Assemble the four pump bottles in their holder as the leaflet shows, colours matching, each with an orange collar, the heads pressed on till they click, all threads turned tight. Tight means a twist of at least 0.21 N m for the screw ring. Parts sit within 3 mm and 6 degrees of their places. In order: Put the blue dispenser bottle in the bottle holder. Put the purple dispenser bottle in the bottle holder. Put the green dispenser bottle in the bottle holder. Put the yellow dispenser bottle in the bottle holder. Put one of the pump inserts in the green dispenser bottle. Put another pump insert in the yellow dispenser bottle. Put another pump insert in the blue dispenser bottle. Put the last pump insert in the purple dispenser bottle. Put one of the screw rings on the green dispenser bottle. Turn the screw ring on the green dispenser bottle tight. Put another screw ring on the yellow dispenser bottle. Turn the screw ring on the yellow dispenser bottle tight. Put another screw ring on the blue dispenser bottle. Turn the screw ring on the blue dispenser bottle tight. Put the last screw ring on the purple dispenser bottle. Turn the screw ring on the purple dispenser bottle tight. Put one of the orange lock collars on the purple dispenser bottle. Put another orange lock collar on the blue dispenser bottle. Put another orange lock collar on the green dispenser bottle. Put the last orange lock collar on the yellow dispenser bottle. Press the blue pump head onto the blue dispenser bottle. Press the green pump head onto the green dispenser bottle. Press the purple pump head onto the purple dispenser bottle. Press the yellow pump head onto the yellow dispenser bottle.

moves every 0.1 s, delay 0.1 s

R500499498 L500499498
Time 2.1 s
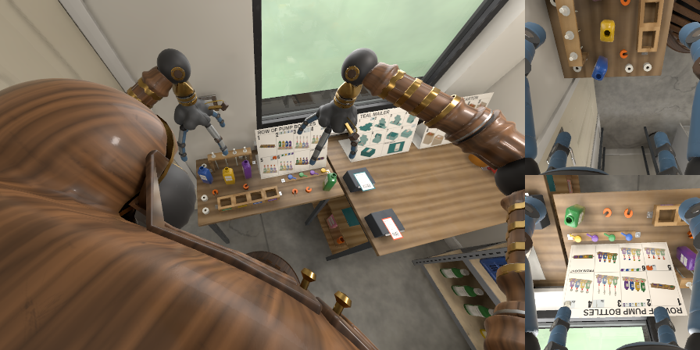C559 R562631365500600500418500557195t500390679i609500679m500609679r391500679e632571288 L442634372500600500582500443195t500610679i610500679m500390679r390500679e363606318 E534559

Rt500506500i494500500m500494500r506500500
Rt500512500i489500500m500489500r511500500
Rt500511500i489500500m500489500r511500500
Rt500508500i489500500m500489500r511500500
Rt500505500i489500500m500489500r511500500
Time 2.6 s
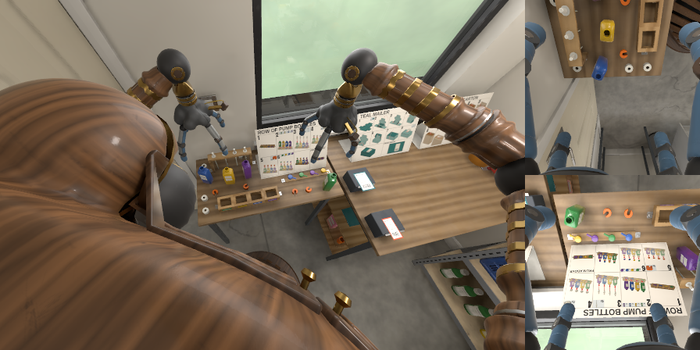C559 R562631365500600500418500557175t500403679i597500679m500597679r403500679e632571288 L442634372500600500582500443195t500610679i610500679m500390679r390500679e363606318 E534559

Rt500505500i489500500m500489500r511500500
Rt500506500i489500500m500489500r511500500
Rt500507500i489500500m500489500r511500500
Rt500508500i489500500m500489500r511500500
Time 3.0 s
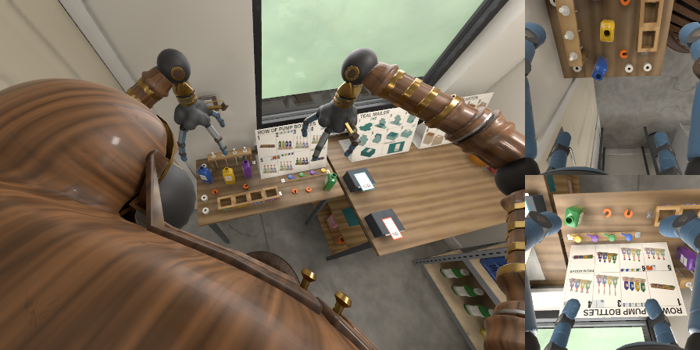C559 R562631365500600500418500557153t500410679i583500679m500583679r417500679e632571288 L442634372500600500582500443195t500610679i610500679m500390679r390500679e363606318 E534559

R501498497t500509500i489500500m500489500r511500500
Rt500509500i489500500m500489500r511500500
Rt500509500i488500500m500488500r512500500
Rt500509500i488500500m500488500r512500500
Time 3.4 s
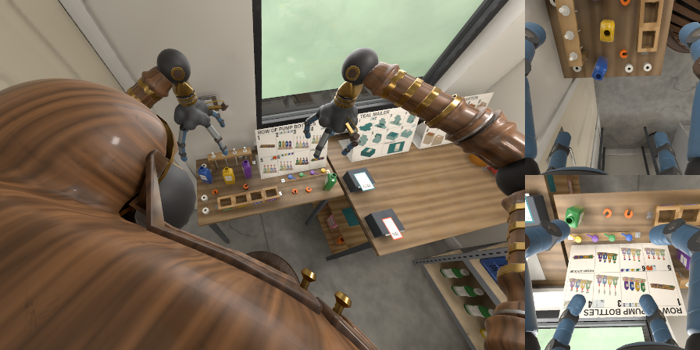C559 R562631365500600500418500557132t500420679i572500679m500572679r428500679e633571288 L442634372500600500582500443195t500610679i610500679m500390679r390500679e363606318 E534559

Rt500509500i488500500m500488500r512500500
Rt500511500i487500500m500487500r513500500
Rt500512500i487500500m500487500r513500500 B500501502
Rt500512500i487500500m500487500r513500500 B499503509
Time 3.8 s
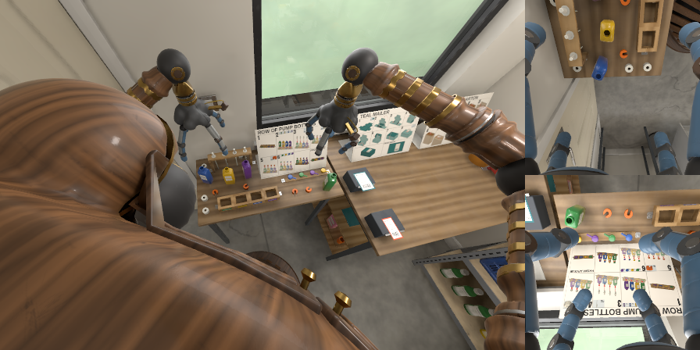C559 R562631365500600500418500557100t500435679i555500679m500555679r445500679e633571288 L441634372500600500582500443195t500610679i610500679m500390679r390500679e363606318 E534559

Rt500513500i487500500m500487500r513500500 B498507518
R498499498t500513499i489500499m500493499r511500499 B497511529
Rt500513499m500494499 B496515539
Rt500513500m500495500 B495518548
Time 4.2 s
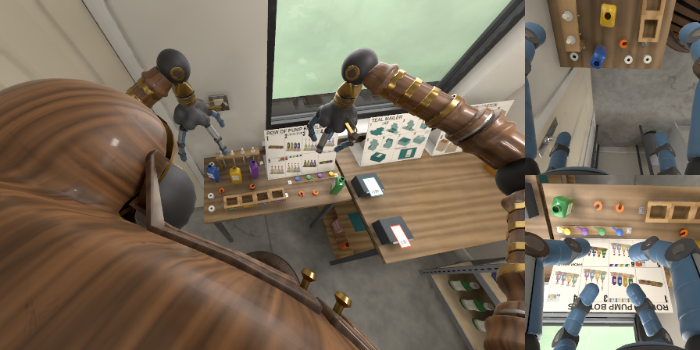C559 R562631365500600500418500557073t500449679i541500679m500542679r459500679e631571288 L441634372500600500582500443195t500610679i610500679m500390679r390500679e362606318 E534559

Rt500502499i495500498m500494498r505500498 B494521556
Rt500510496i481500493m500480493r519500493 B492524563
Rt500504500i500500501m500500501r500500501 B491526569
Rt500508498i494500497m500493497r506500497 B491527574
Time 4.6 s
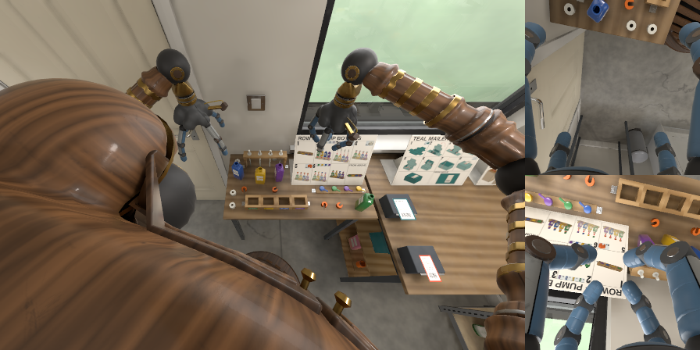C559 R562631364500600500418500557046t500463676i528500675m500528675r472500675e635571283 L441634372500600500582500443195t500610679i610500679m500390679r390500679e366606320 E534559

Rt500496502i509500503m500509503r491500503 B491528578
Rt500498501 B491529579
Rt500498502i507500503r493500503 B490529579
B490529579
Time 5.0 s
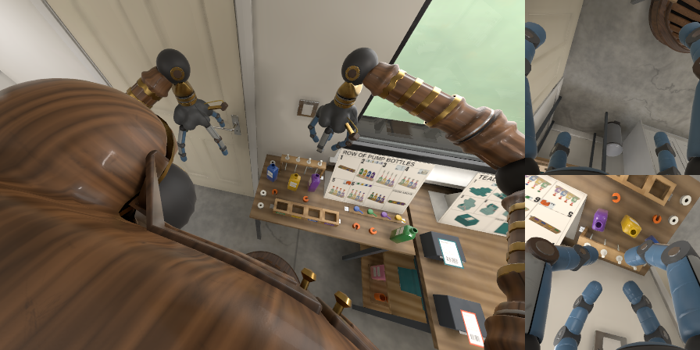C559 R562631364500600500418500557053t500462678i535500678m500535678r465500678e636571283 L441634372500600500582500443195t500610679i610500679m500390679r390500679e367606321 E534559

B491528577
B492527572
B492525567
B493523561
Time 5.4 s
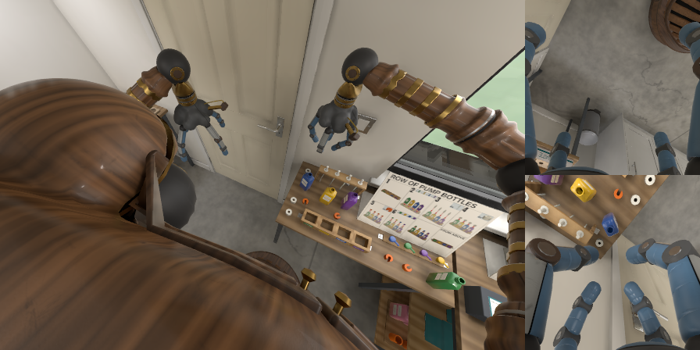C559 R563631364500600499418501557054t500463679i537500679m500537678r463500679e636571283 L442634372500600500582500443195t500610679i610500679m500390679r390500679e367606320 E534559

B494520554
B495516545
B496513535
B497509525
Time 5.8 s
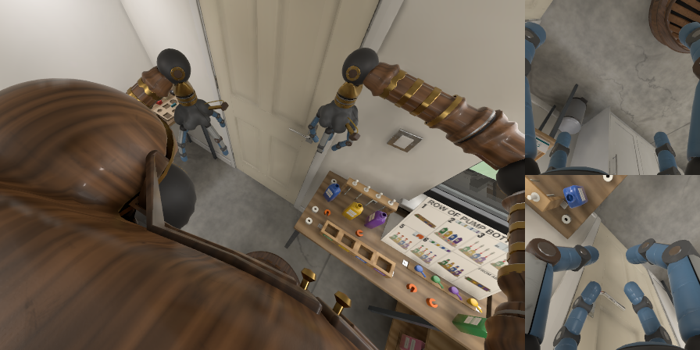C559 R563631364500600499418501557054t500463679i537500679m500537678r463500679e635571285 L442634372500600500582499443195t500610679i610500679m500390679r390500679e366606319 E534559

B499506515
hold
hold
hold
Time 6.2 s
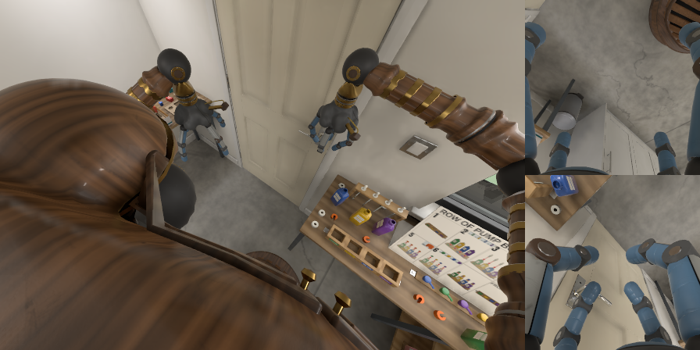C559 R563631364500600500418501557054t500463679i537500679m500537678r463500679e634571288 L442634372500600500582500443195t500610679i610500679m500390679r390500679e364606318 E534559

hold
hold
hold
hold
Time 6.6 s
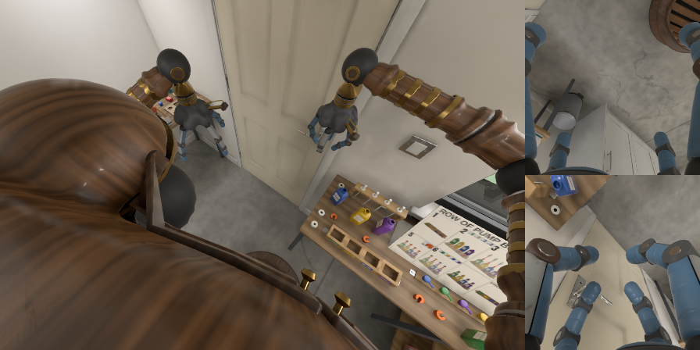C559 R562631364500600500418500557054t500463679i537500679m500537678r463500679e633571288 L441634372500600500582500443195t500610679i610500679m500390679r390500679e363606318 E534559

hold
hold
E497500
R500499498 E480499
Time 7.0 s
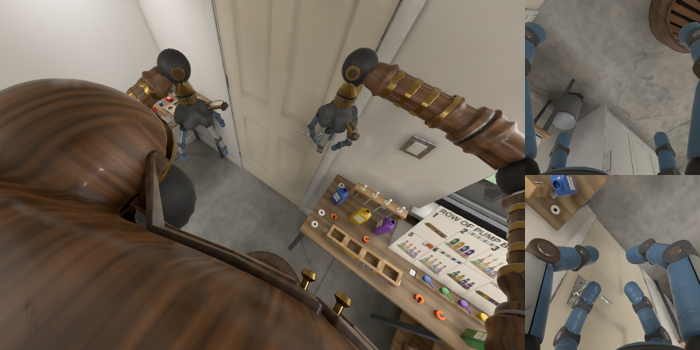C559 R562631364500600500418500557054t500463679i537500679m500537678r463500679e633571288 L441634372500600500582500443195t500610679i610500679m500390679r390500679e363606318 E534559

E452498
E418496
E388494
E365493
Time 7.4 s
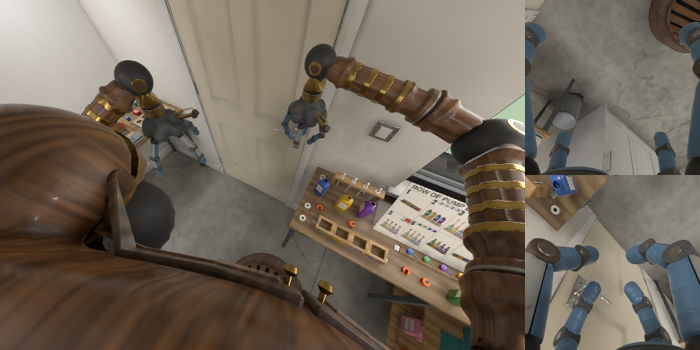C558 R531631375500600500407500537054t500463679i537500679m500537678r463500679e617572316 L411634355500600500593500463195t500610679i610500679m500390679r390500679e347606285 E521558

E353493
E353493
E365494
E388495
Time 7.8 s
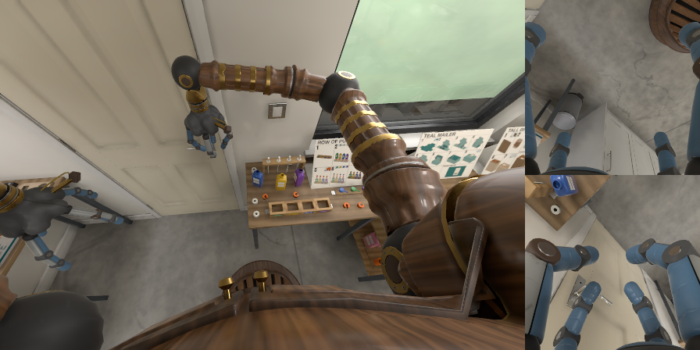C557 R441632365500600500403500476054t500463679i537500679m500537678r463500679e545572368 L356635280500600500597500524195t500610679i610500679m500390679r390500679e345607185 E486556

E419496
hold
hold
hold
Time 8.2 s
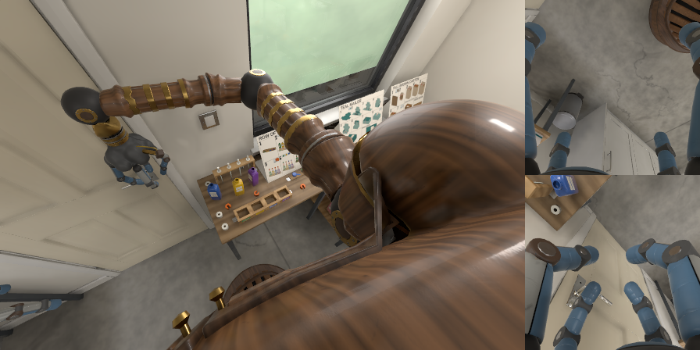C556 R399632338500600500417500445054t500463679i537500679m500537678r463500679e496573375 L348635228500600500583500556195t500610679i610500679m500390679r390500679e369607135 E466555

hold
hold
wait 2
R507498504
R513498510500501500500
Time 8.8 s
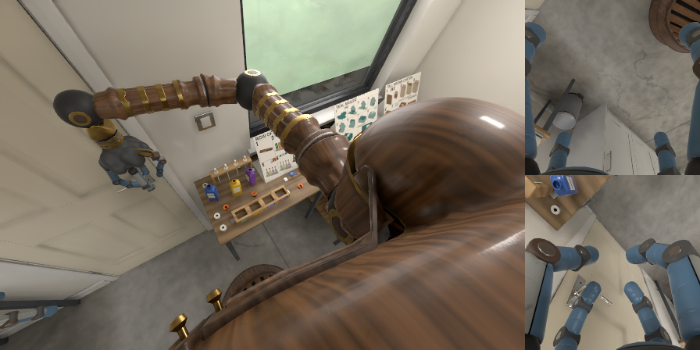C555 R398632336500600500418500443054t500463679i537500679m500537678r463500679e495573375 L348635226500600500582500557195t500610679i610500679m500390679r390500679e370607134 E465555

R521505519500505500500
R528515526500509500500
R533524531500516500500e535515512
R535529533500523500500e539518511
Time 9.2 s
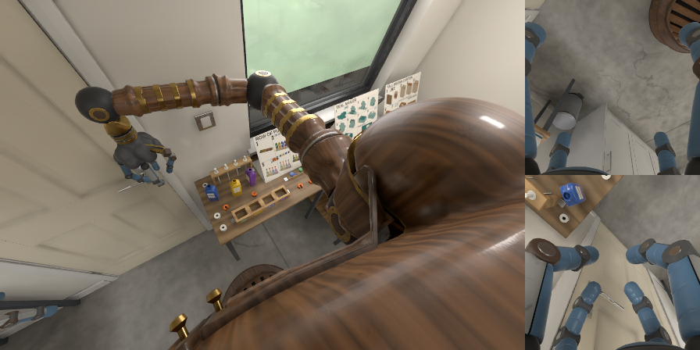C555 R404634343500600500415500448054t500463679i537500679m500537678r463500679e504576379 L348635226500600500582500557195t500610679i610500679m500390679r390500679e371607134 E465555

R534533532500530500500e537521508
R532536530500534500500e536525505
R530540527500534500500e533527502
R527542525501531500500e530529499
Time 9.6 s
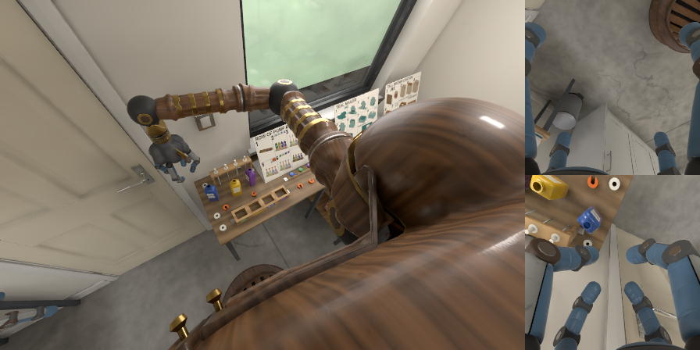C555 R420649358500600500400500490054t500463679i537500679m500537678r463500679e521585382 L348635226500600500582500557195t500610679i610500679m500390679r390500679e370607133 E465555

R523544521501524500500e524527497
R518542515500517500500e518524496
R511535509500511500500
R506524504501506500500
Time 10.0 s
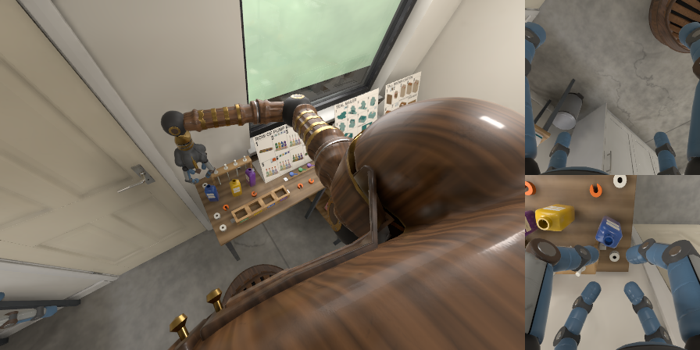C555 R429668367500600500404500528054t500463679i537500679m500537678r463500679e533596381 L347635226500600500582500557195t500610679i610500679m500390679r390500679e370607133 E465555

R502512500
hold
hold
R502499500
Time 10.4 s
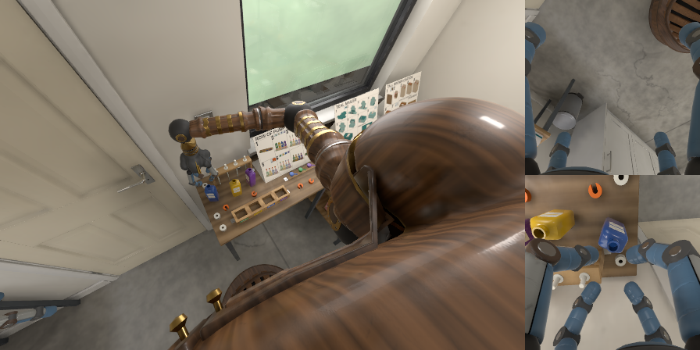C555 R430675368500600500406500533054t500463679i537500679m500537678r463500679e534600380 L347635226500600500582500557195t500610679i610500679m500390679r390500679e370607133 E465555

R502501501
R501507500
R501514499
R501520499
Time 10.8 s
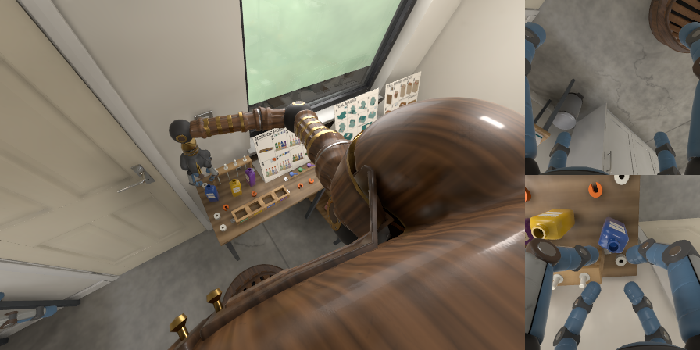C555 R430677368500600501406500533054t500463679i537500679m500537678r463500679e534601380 L347635226500600500582500557195t500610679i610500679m500390679r390500679e370607133 E465555

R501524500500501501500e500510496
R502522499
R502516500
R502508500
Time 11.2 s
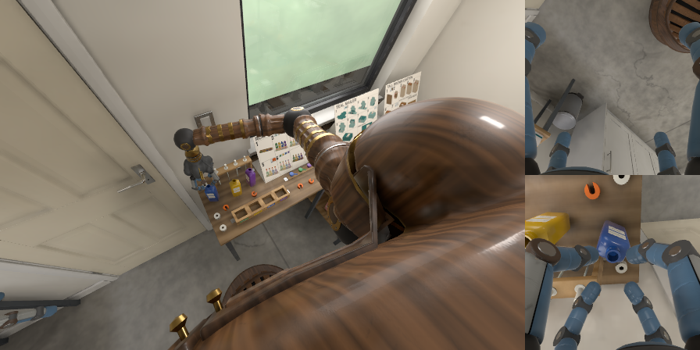C555 R430687368500600500406500534054t500463679i537500679m500537678r463500679e534606378 L347635226500600500582500557195t500610679i610500679m500390679r390500679e370607133 E465555

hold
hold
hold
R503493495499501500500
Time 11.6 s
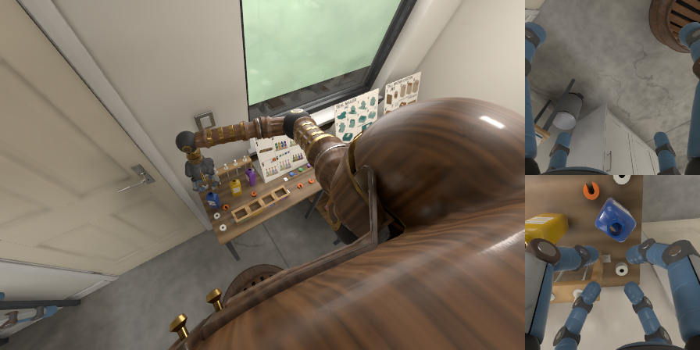C555 R430689368500600500406500534054t500463679i537500679m500537678r463500679e534607378 L347635226500600500582500557195t500610679i610500679m500390679r390500679e370607133 E465555

R505488489499503500500
R508490480500509500500
R511497473500514500500
R509505477500512500500e502510496
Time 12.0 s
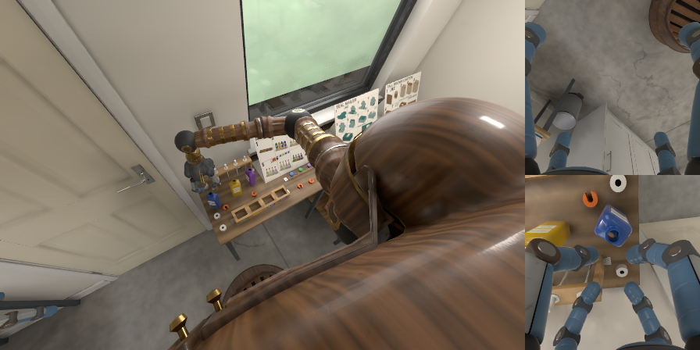C555 R432685363500600500408500540054t500463679i537500679m500537678r463500679e536607378 L347635226500600500582500557195t500610679i610500679m500390679r390500679e370607133 E465555

R506510486500508500500
R503508494
hold
hold
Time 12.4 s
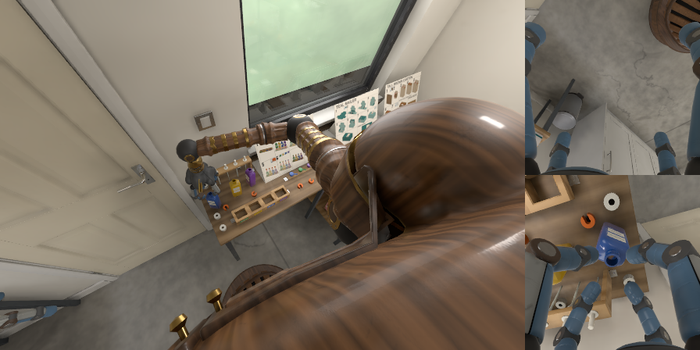C555 R434688357500600500414500552054t500463679i537500679m500537678r463500679e537611376 L347635226500600500582500557195t500610679i610500679m500390679r390500679e370607134 E465555

hold
R502506500t500503500i498500500m500498500r502500500
R503514500t500505500i496500500m500496500r504500500
R502518500t500505500i496500500r504500500
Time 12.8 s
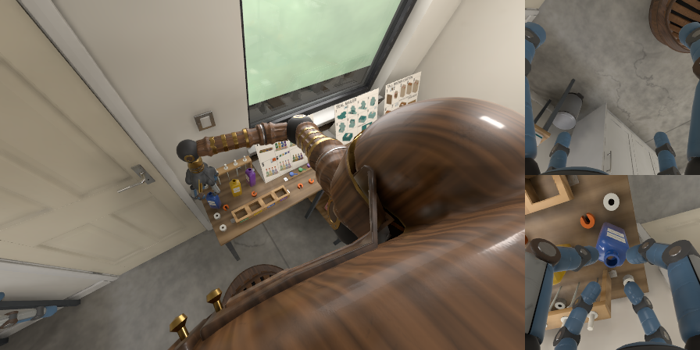C555 R434690357500600500414500552053t500464679i536500679m500537678r463500679e537612376 L347635226500600500582500557195t500610679i610500679m500390679r390500679e370607134 E465555

R502517501t500505500i496500500m500496500r505500500
R502514500t500505500i496500500m500496500r505500500
R501509500500500500500t500505500i496500500m500496500r505500500
R501504500t500505500i495500500m500496500r505500500
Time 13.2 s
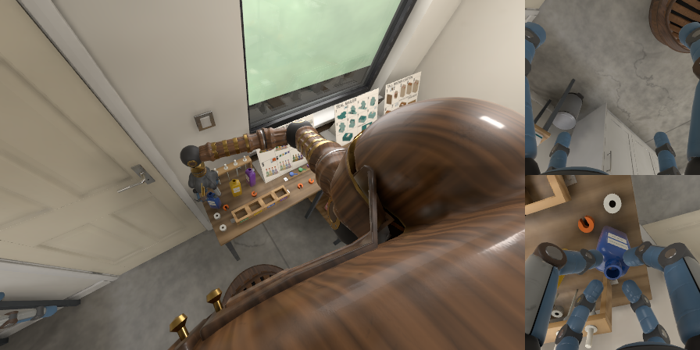C555 R435697357500600500414500552041t500471679i532500679m500532679r469500679e537616374 L347635226500600500582500557195t500610679i610500679m500390679r390500679e370607134 E465555

Rt500505500i495500500m500496500r505500500
Rt500505500i495500500m500496500r505500500
Rt500505500i495500500m500496500r505500500
Rt500505500i495500500m500495500r505500500
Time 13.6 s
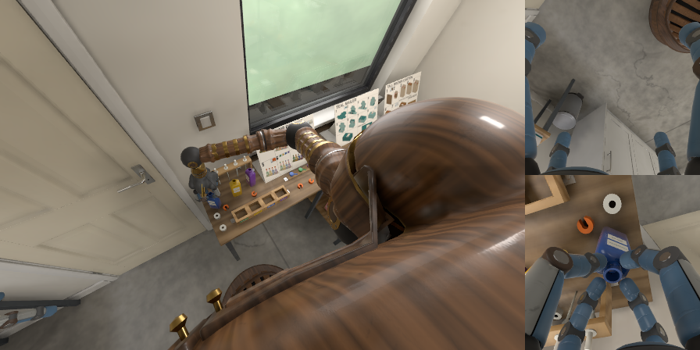C555 R435698357500600500414500552030t500477679i526500679m500527679r475500679e537616374 L347635226500600500582500557195t500610679i610500679m500390679r390500679e370607134 E465555

Rt500505500i495500500m500495500r505500500
Rt500505500i495500500m500495500r505500500
Rt500501500i495500500m500499500r506500500
Rt500502498i497500498m500497498r503500498
